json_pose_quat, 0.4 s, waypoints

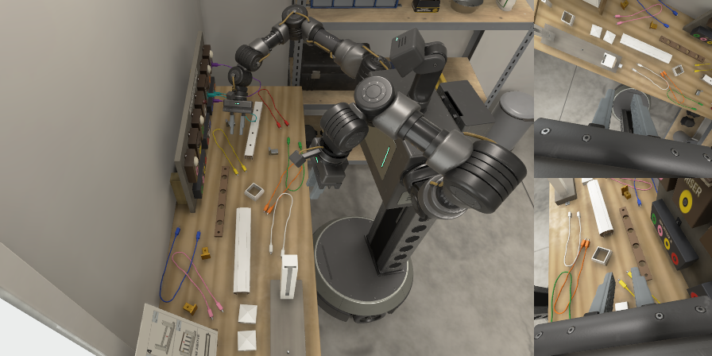R 558 -294 976, 19 69 -70, 96 -27 0, 26. L 414 250 1333, 20 0 -98, 0 -100 0, 26. Base. Camera 606 750 2101, -9 -58 -81, -99 16 0
{"right": {"position": [0.558, -0.294, 0.976], "rotation": [0.232, -0.734, -0.559, -0.308], "gripper": 0.026}, "left": {"position": [0.414, 0.250, 1.333], "rotation": [0.001, -0.995, -0.001, -0.103], "gripper": 0.026}, "base": [0.000, 0.000, 0.000]}

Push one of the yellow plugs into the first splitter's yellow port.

{"right": {"position": [0.556, -0.274, 0.872], "rotation": [0.250, -0.634, -0.694, -0.233]}, "left": {"position": [0.414, 0.250, 1.334]}, "base": [0.000, 0.000, -0.001]}
